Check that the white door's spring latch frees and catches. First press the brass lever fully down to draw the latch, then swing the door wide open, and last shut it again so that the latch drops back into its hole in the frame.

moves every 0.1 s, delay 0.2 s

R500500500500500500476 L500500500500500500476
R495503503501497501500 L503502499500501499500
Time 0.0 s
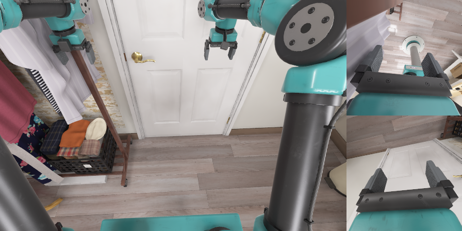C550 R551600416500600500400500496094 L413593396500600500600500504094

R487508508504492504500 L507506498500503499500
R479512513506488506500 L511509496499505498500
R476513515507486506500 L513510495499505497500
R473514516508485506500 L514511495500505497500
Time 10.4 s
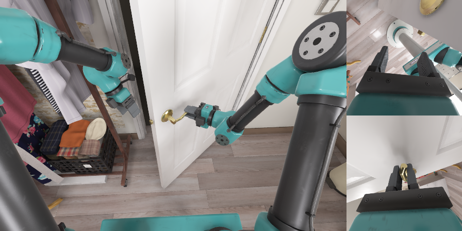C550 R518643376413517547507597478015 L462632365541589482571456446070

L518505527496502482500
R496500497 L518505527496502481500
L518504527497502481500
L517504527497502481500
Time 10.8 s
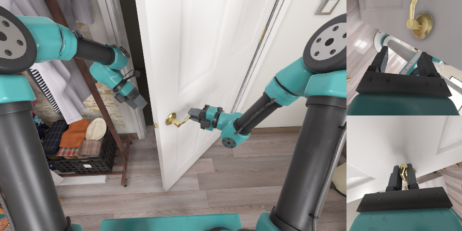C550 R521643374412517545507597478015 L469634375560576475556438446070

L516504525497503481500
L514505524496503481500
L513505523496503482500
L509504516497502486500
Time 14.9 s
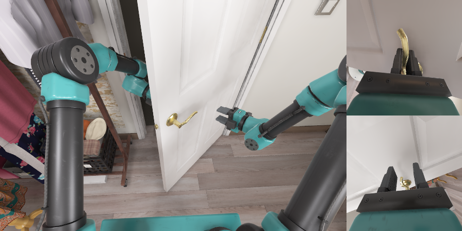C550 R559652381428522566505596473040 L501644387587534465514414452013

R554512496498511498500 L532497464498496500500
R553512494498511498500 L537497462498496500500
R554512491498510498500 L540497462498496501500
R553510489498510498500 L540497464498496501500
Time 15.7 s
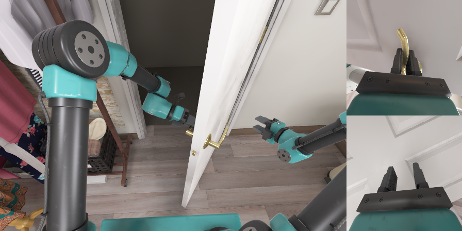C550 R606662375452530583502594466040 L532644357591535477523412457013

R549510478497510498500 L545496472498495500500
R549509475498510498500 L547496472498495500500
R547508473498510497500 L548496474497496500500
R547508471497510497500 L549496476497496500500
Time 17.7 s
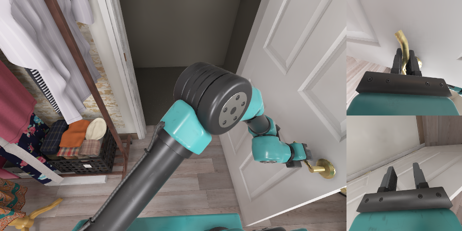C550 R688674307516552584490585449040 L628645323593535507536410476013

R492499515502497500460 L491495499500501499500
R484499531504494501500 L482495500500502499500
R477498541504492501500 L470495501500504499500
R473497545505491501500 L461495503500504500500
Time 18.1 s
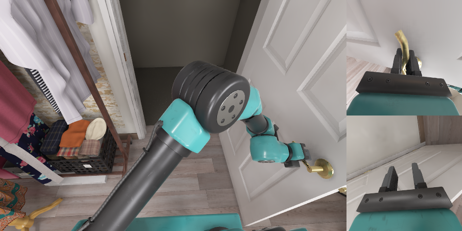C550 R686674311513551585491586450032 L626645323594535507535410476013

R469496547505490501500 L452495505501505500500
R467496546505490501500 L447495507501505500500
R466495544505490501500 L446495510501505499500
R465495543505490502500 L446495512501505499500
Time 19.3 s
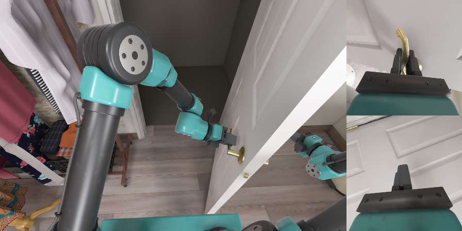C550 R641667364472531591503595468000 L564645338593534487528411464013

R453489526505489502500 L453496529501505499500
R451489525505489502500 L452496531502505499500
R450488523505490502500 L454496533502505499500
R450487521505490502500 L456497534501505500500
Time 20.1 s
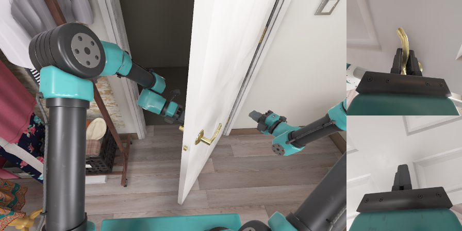C550 R595656387442516580505599485000 L521644366589534471519412456013

R447487509505489502500 L466497538502504499500
R446486507505489503500 L471497533502504499500
R446486505504490503500 L479497526501503500500
R446486502504490502500 L486497518
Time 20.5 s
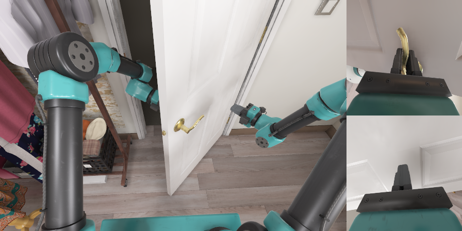C550 R572651392430508571504600492000 L505644382587534465515413453013

R453488500504491502500 L494497509
R458489499503491502500 L498497504501500499527
R468492498502493501500
R477494498502495501500 L500498501500500500500
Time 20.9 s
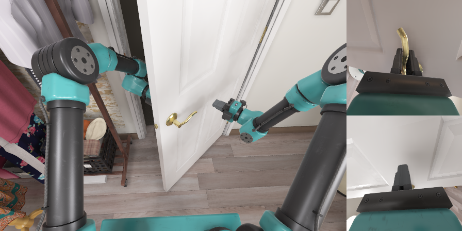C550 R550645392420502560501600498000 L499644388586534463514414452013

R488497499
R497499500 L497500501
L484494507
L470489512
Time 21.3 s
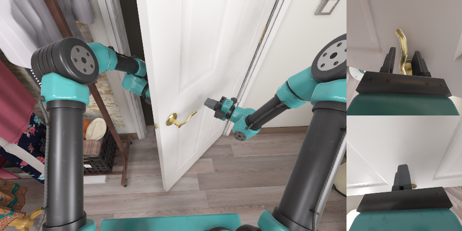C550 R541643392417500555500600500000 L499643388586534463514414451040

L462486511501499502500
L461485506502499506500
L467487496503498511500
L478492485503497516500
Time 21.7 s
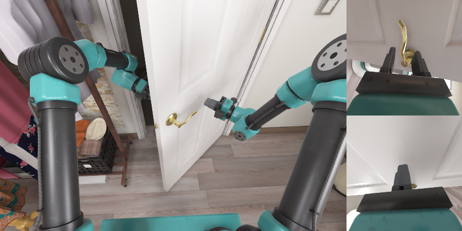C550 R541643392417500555500600500000 L486638392586537464516415451040

L483495478504497518500
L483496474504497519500
L483496473504497519500
L482496472504498519500
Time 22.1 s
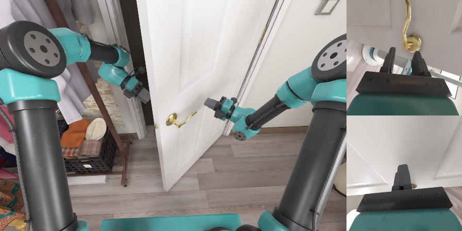C550 R541643392417500555500600500000 L476635386576558470537424448040

L481496472503498519500
L482495473503498519500
L484496477503498517500
L487497482503498513500
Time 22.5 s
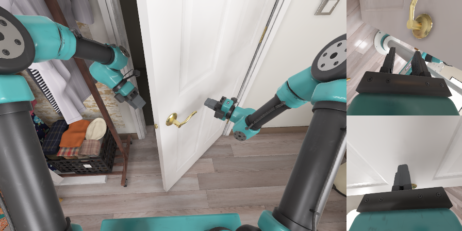C550 R541643392417500555500600500000 L469633375560576476557438446040

L493498490501499507500
L498499497
hold
hold
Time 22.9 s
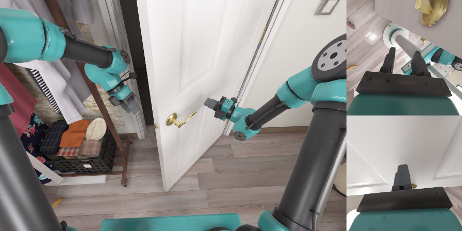C550 R541643392417500555500600500000 L463632367545587481569452446040

hold
hold
L500501500
hold
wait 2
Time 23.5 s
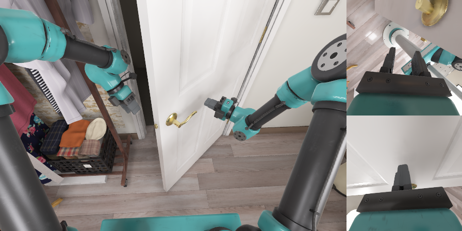C550 R541643392417500555500600500000 L463632367545587480569452446040

R495500504500501500500 L496499493502499505500
R490500509500503500500 L491497486503498510500
R486500512500504500500 L489496484503498511500
R485500514500504500500 L490496486503498510500
R484500517500505500500 L495497491502499506500
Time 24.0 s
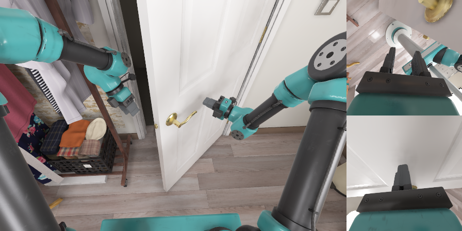C550 R539643394418500557500600500000 L461632364539591483573458446040

R482500519500506500500
R479500523500507500500
R477500527500507500500
R476500529500507500500
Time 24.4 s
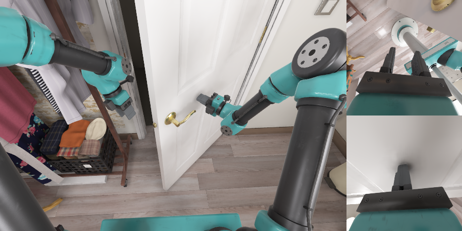C550 R532643400422500563500600500000 L459631360530594486578467446040

R475500531500508500500
R475500534500508500500
R476500536500509500500
R477500538500509500500
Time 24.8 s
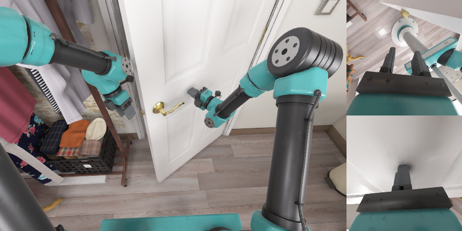C550 R522643413430500571500600500000 L459631360530594486577467446040

R478500537500509500500
R480500538500509500500
R481500538500509500500
R483500537500509500500
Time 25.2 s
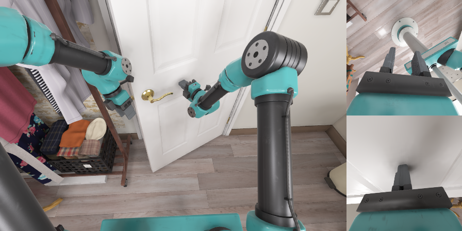C550 R512643429440499580500600500000 L459631360530594486577467446040

R486500535499508500500
R488500534499508500500
R489500534500508499500
R490500533500508499500
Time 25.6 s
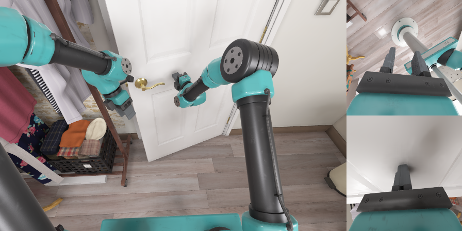C550 R505643443449499586500600500000 L459631360530594486577467446040

R492500532500507500500
R492500529500506500500
R494500528500506500500
R495500527500506500500
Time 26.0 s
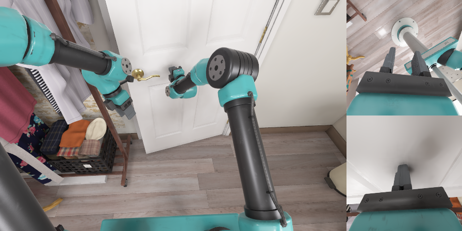C550 R499643460461500592500600500000 L459631360530594486577467446040

R496500526500506500500
R496500524500506500500
R497500522500505500500
R497500521500504500500
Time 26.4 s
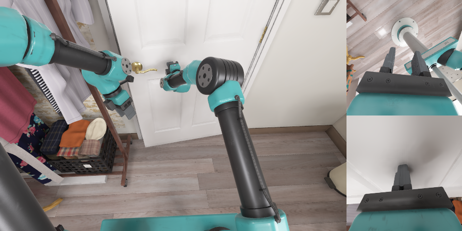C550 R497643472469500595500600500000 L459631360530594486577467446040

R498500519500504500500
R498500518500504500500
R499500517500504500500
R499500514500503500500
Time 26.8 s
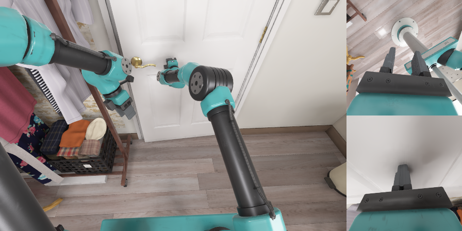C550 R495643480475500597500600500000 L459631360530594486577467446040

R499500511500503500500
R500500509
R500500510
R500500509500500500500
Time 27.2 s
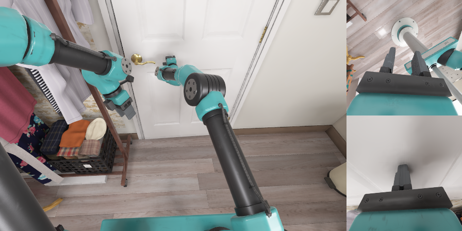C550 R495643486481500598500600500000 L459630360530594486577467446040

R500500507
R500500504500500500500
hold
hold
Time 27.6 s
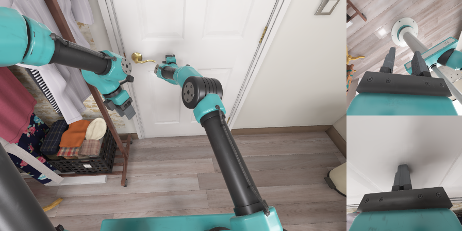C550 R495643489482500598500600500000 L459631360530594486577467446040

R500500501
R500500503
R500500504500501500500
R500500504
R500499503500500500510
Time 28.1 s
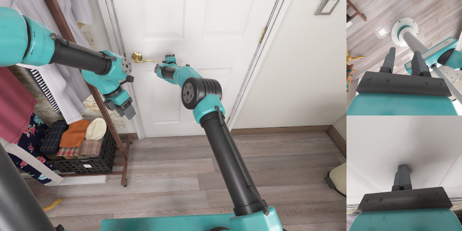C550 R495643490482500598500600500000 L459631360530594486577467446040

R500502500500500500505
hold
R500500500
hold
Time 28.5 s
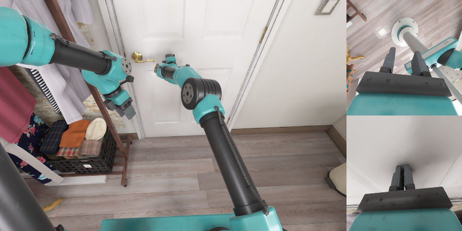C550 R495643490483500598500600500006 L459631360530594486577467446040

R500499496
R503499483
R506500469500500500540
R507500459500500500540
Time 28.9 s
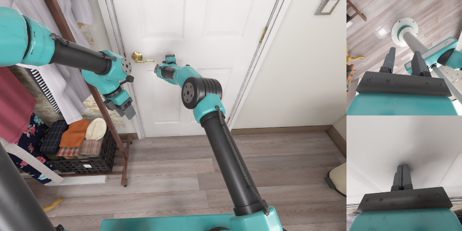C550 R495643488482500598500600500000 L459631360530594486577467446040

R508500452500500500540
R509500451500500500540
R508501455500500500539
R506501464
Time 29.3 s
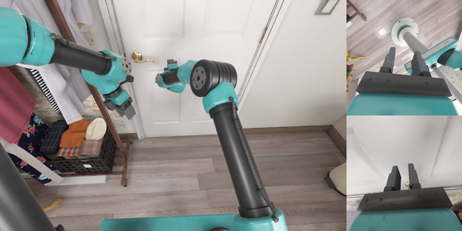C550 R498643470483500598500600500026 L459631360530594486577467446040

R504500475
R502500488
R500500496
hold
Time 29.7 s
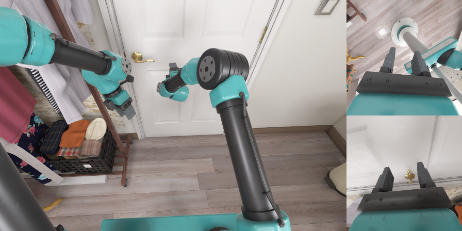C550 R501643457482500598500600500057 L459631360530594486577467446040

hold
hold
hold
hold
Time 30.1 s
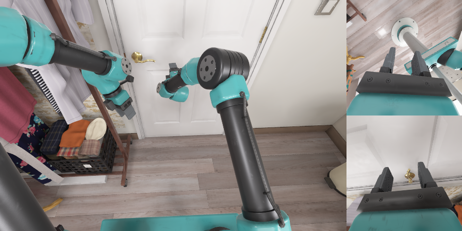C550 R501643456482500598500600500060 L459631360530594486577467446040

hold
hold
hold
hold
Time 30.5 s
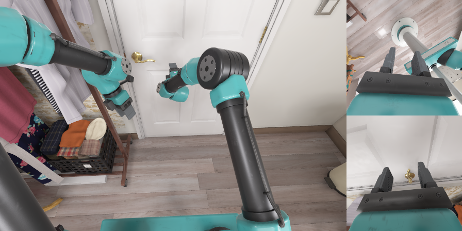C550 R501643456482500598500600500060 L459631360530594486577467446040

done
